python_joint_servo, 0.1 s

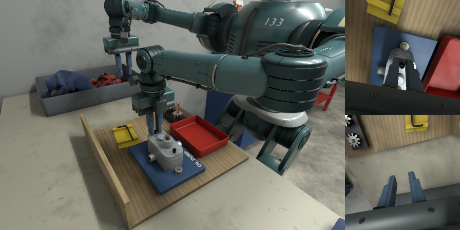R joints 107 60 -97 107 -80 95 -43, 432 -282 200, -1 0 -100, 100 1 -1, 24. L joints 89 8 -93 85 -91 87 -13, 448 -31 96, 0 1 -100, -100 -1 0, 14. Torso joints 358. Base. Camera 667 398 432, -47 -72 -51, -84 54 1
right.servo_j([1.865, 1.046, -1.696, 1.871, -1.389, 1.659, -0.758])
right.gripper.move(0.024)
left.servo_j([1.545, 0.146, -1.631, 1.486, -1.595, 1.512, -0.220])
left.gripper.move(0.014)
torso.move(0.358)
base.move(0.000, 0.000, 0.000)

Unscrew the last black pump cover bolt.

left.servo_j([1.545, 0.157, -1.631, 1.497, -1.595, 1.511, -0.220])
